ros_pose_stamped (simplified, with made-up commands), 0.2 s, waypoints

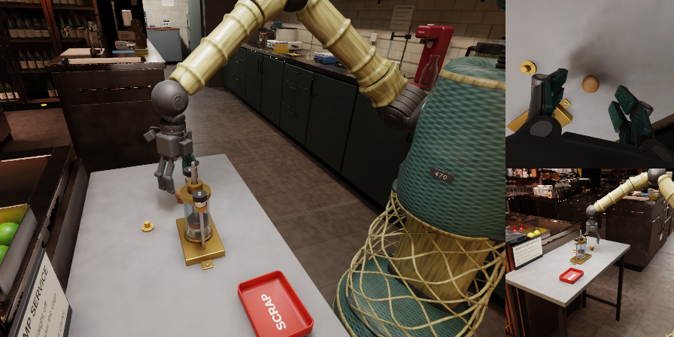R 796 -434 77, 0 -1 -100, -92 -39 0, 80. Base. Camera 1037 231 496, -53 -70 -48, -81 59 3
pose: {position: {x: 0.7959, y: -0.4340, z: 0.0769}, orientation: {x: 0.834, y: -0.552, z: 0.004, w: 0.003}}
gripper: {position: 0.0801}
base: {forward: 0.0000, left: 0.0000, turn_left: 0.000}

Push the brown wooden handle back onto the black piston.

pose: {position: {x: 0.7962, y: -0.4347, z: 0.0662}, orientation: {x: 0.835, y: -0.551, z: -0.001, w: -0.002}}
gripper: {position: 0.0521}
base: {forward: 0.0001, left: 0.0000, turn_left: 0.001}
